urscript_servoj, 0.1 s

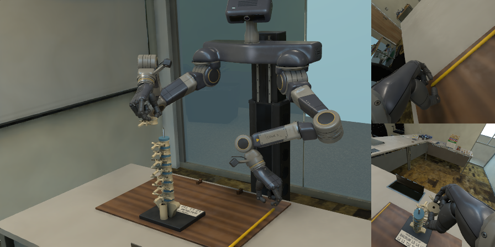R joints 14 78 -40 70 51 -83 38, 644 -31 372, 1 42 -91, 99 10 6, 16, tips 17 25 107, 17 67 108, 6 45 63, -10 43 56, -22 42 51. L joints 48 66 -114 102 40 -106 148, 396 271 33, 1 0 -100, -11 -99 0, 11, tips 17 -29 106, 18 -66 108, 6 -43 74, -10 -40 66, -22 -39 60. Torso joints 556. Base. Camera 1765 1023 780, -75 -61 -27, -62 78 -6
servoj([0.2475, 1.3574, -0.7025, 1.2271, 0.8977, -1.4433, 0.6691]) # right
rq_move(213) # right
set_thumb([0.017, 0.025, 0.107]) # right
set_index([0.017, 0.067, 0.108]) # right
set_middle([0.006, 0.045, 0.063]) # right
set_ring([-0.010, 0.043, 0.056]) # right
set_little([-0.022, 0.042, 0.051]) # right
servoj([0.8410, 1.1457, -1.9875, 1.7890, 0.6951, -1.8446, 2.5765]) # left
rq_move(226) # left
set_thumb([0.017, -0.029, 0.106]) # left
set_index([0.018, -0.066, 0.108]) # left
set_middle([0.006, -0.043, 0.074]) # left
set_ring([-0.010, -0.040, 0.066]) # left
set_little([-0.022, -0.039, 0.060]) # left
set_torso([0.556])
set_base([0.000, 0.000, 0.0000])

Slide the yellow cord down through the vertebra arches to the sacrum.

servoj([0.2051, 1.3607, -0.6909, 1.1947, 0.9445, -1.4251, 0.6007]) # right
rq_move(254) # right
set_thumb([0.017, 0.030, 0.105]) # right
set_index([0.018, 0.061, 0.105]) # right
set_little([-0.021, 0.041, 0.051]) # right
servoj([0.8412, 1.1463, -1.9867, 1.7900, 0.6959, -1.8455, 2.5763]) # left
rq_move(227) # left
set_index([0.017, -0.066, 0.107]) # left
set_middle([0.006, -0.043, 0.075]) # left
